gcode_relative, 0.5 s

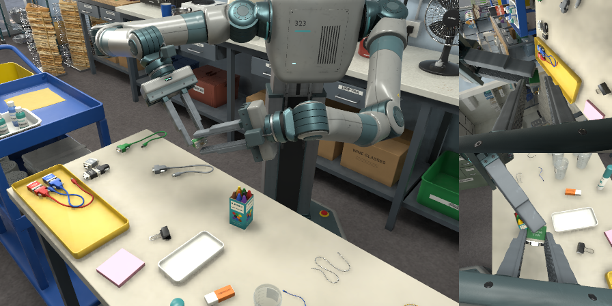R 559 -379 218, 49 45 -75, 50 -85 -18, 30. L 580 -361 218, -26 -90 -34, 18 30 -94, 32. Camera 1348 -316 680, -84 2 -54, 3 100 0

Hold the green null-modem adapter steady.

T1 G91 G1 X0.0 Y0.0 Z0.0 A0.0 B0.0 C0.0 S0.9
T2 G91 G1 X-1.0 Y-0.6 Z-0.4 A0.0 B0.1 C0.4 S0.0
